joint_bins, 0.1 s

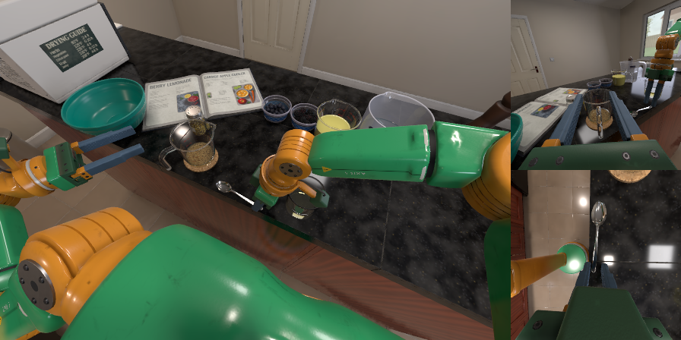R joints 111 -7 -113 97 -72 51 -170, 281 104 24, 0 23 -97, 100 -7 -1, 20. L joints -44 29 79 93 138 -89 105, 238 377 155, 87 -49 -4, -49 -87 1, 50. Torso joints 904. Camera 114 34 459, 48 23 -85, 44 -90 0

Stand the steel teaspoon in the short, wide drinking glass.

127 128 126 128 128 126 128 64 128 128 128 128 128 128 128 161 128
